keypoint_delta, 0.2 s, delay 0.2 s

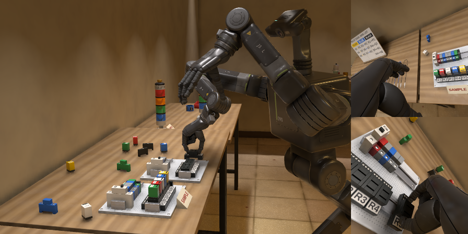R 58 437 1467, 4 98 18, -98 0 20, 16, tips 15 24 124, 15 65 126, 7 45 63, -10 43 56, -22 42 50. L 72 165 1060, 0 100 0, 97 0 24, 96, tips 15 12 123, 21 -106 124, 4 -106 125, -13 -107 122, -28 -104 102. Base. Camera 502, -1 20 98, 100 3 0

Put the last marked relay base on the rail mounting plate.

R497499492478500503508499497t501515496i502485496r500499500l500500500 L500500500 B500500500
